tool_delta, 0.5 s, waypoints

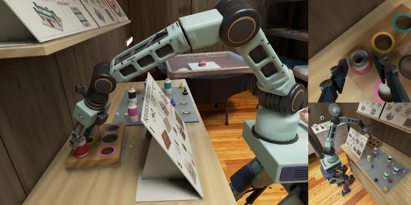R -282 385 610, -49 83 26, 45 -2 89, 53. Base. Camera 1342, -3 40 92, 100 7 0

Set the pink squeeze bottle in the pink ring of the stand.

R493582444487492525507 B500500500
